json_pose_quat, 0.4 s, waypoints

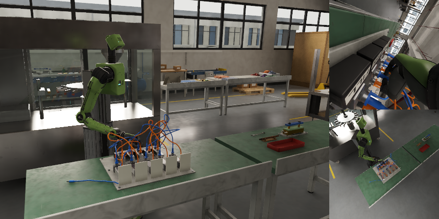R 433 -254 936, 79 -56 -25, 57 82 -3, 1, tips 16 36 105, 18 59 109, 6 45 62, -10 44 55. Base. Camera 1308 -1716 1629, -41 88 -24, 91 42 1
{"arm": {"position": [0.433, -0.254, 0.936], "rotation": [0.581, 0.225, 0.757, -0.195], "gripper": 0.001, "thumb": [0.016, 0.036, 0.105], "index": [0.018, 0.059, 0.109], "middle": [0.006, 0.045, 0.062], "ring": [-0.010, 0.044, 0.055]}, "base": [0.000, 0.000, 0.000]}

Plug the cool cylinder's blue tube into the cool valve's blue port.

{"arm": {"position": [0.434, -0.255, 0.936], "rotation": [0.581, 0.224, 0.758, -0.195], "gripper": 0.012, "thumb": [0.017, 0.029, 0.106], "index": [0.017, 0.066, 0.108], "middle": [0.006, 0.044, 0.068], "ring": [-0.010, 0.041, 0.061]}}
